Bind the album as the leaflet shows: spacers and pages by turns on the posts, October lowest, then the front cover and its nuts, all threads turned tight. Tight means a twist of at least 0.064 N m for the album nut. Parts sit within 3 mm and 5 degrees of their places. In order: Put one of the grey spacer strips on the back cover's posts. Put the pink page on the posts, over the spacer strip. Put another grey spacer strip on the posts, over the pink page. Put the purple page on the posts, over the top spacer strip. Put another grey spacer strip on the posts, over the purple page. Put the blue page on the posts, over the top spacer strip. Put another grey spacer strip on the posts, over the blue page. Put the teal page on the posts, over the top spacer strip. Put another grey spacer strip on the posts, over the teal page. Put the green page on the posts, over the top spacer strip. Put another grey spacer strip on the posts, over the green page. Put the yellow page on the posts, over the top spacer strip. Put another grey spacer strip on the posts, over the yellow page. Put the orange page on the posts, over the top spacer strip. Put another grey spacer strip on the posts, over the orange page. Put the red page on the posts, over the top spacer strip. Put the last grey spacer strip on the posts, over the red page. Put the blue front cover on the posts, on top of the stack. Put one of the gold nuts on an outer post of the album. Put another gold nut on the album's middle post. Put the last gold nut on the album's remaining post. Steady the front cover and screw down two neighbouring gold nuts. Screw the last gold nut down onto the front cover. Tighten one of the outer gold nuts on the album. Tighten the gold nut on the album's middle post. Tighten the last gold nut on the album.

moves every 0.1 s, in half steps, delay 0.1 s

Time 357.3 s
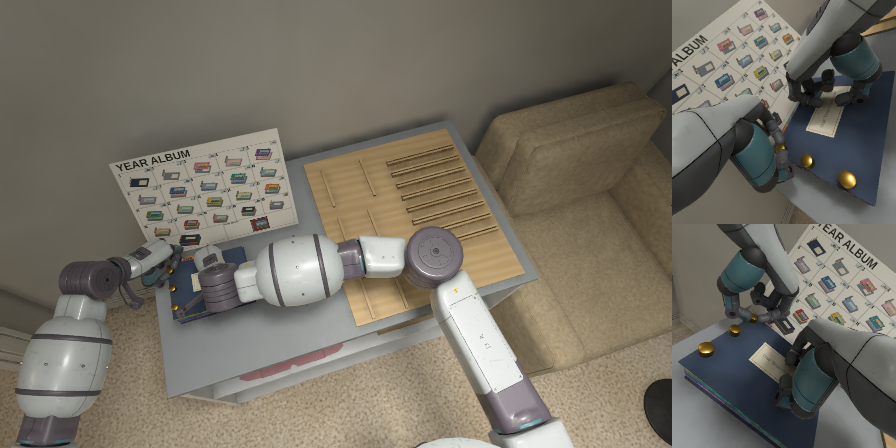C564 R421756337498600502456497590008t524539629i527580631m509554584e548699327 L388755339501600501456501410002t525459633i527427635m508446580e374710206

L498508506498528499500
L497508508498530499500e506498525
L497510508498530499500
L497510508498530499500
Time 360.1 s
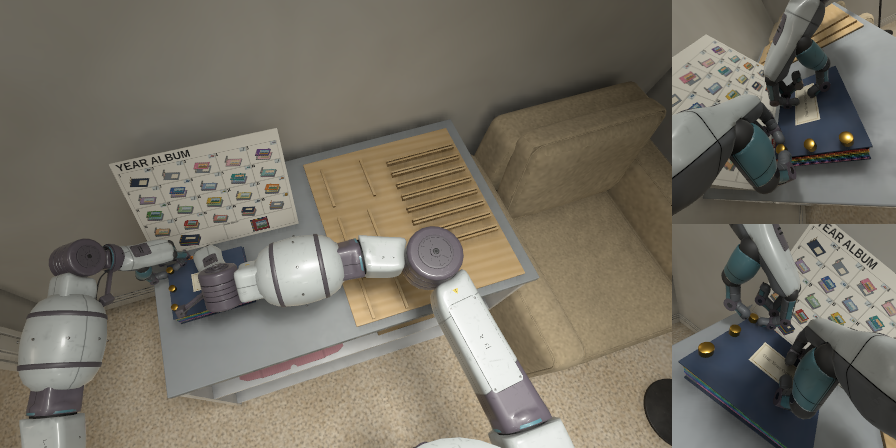C564 R421756337498600502456497590008t524539629i527580631m509554584e548699327 L388755339502600500421502439007t527462633i527424636m508444579e377712218

Lt498505500m500500507
Lt498500500m500500507
Lm500500507
Lm500501506
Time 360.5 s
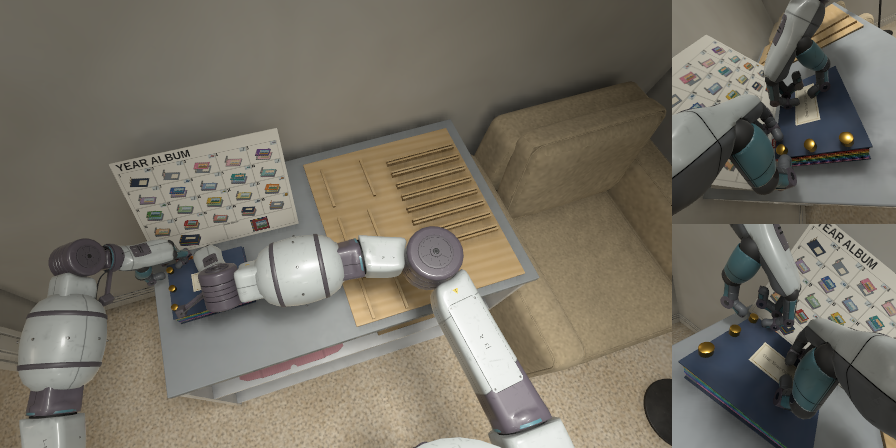C564 R421756337498600502456497590008t524539629i527580631m509554584e548699327 L388755339502600500421502439016t525467633i526417636m508445587e377712218

hold
Lm500501502
Lm500500501
L496504505500496500500
L496500505500488500500
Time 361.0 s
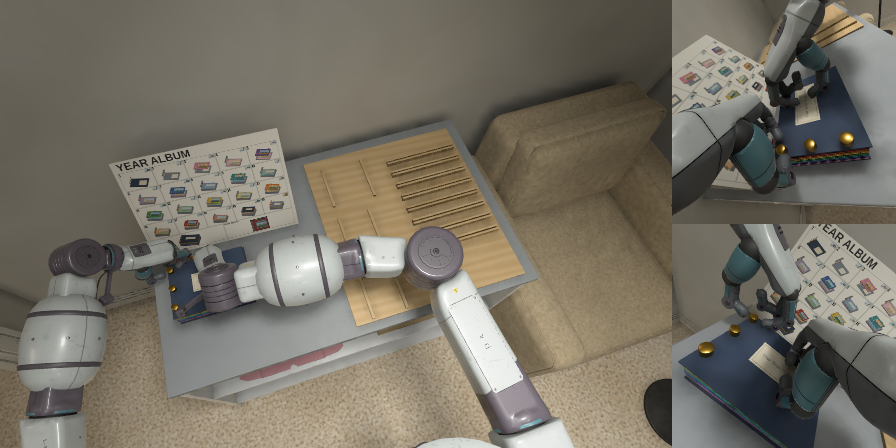C564 R421756337498600502456497590008t524539629i527580631m509554584e548699327 L388755339502600500421502439014t524466633i526417636m508446592e377712218

L496492505500480500500
Rm500500501 L496484505498474499500
L497484497498468499500
L501494485501464498500
